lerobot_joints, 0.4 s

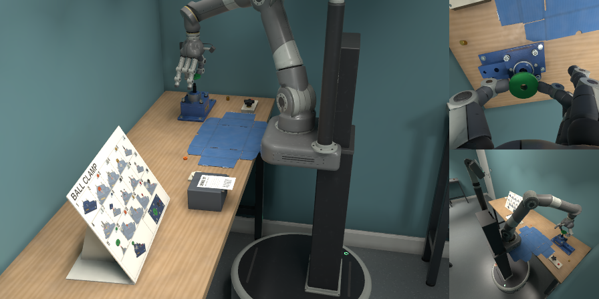R joints 50 25 23 89 -33 80 -125, 539 -306 176, 0 0 -100, 22 98 0, 48, tips 0 -38 161, 30 94 177, 0 34 161, -30 99 175. Torso joints 665. Base. Camera -110 1823 953, 21 -87 -45, -97 -23 -1
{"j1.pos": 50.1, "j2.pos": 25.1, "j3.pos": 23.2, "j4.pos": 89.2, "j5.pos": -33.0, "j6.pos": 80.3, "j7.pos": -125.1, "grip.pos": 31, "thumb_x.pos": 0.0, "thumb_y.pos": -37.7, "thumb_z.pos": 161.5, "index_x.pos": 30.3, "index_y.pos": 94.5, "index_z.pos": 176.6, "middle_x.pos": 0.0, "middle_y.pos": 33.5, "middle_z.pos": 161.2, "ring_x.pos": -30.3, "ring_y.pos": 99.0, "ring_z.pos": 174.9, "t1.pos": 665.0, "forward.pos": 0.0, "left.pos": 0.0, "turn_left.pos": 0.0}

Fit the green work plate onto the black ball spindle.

{"j1.pos": 50.0, "j2.pos": 25.5, "j3.pos": 23.0, "j4.pos": 90.0, "j5.pos": -32.9, "j6.pos": 78.8, "j7.pos": -124.2, "grip.pos": 22, "thumb_x.pos": 0.0, "thumb_y.pos": -27.5, "thumb_z.pos": 158.8, "index_x.pos": 30.3, "index_y.pos": 94.4, "index_z.pos": 176.7, "middle_x.pos": 0.0, "middle_y.pos": 19.3, "middle_z.pos": 155.8, "ring_x.pos": -30.3, "ring_y.pos": 98.7, "ring_z.pos": 175.1, "t1.pos": 665.1, "forward.pos": 0.1, "left.pos": 0.0, "turn_left.pos": 0.0}
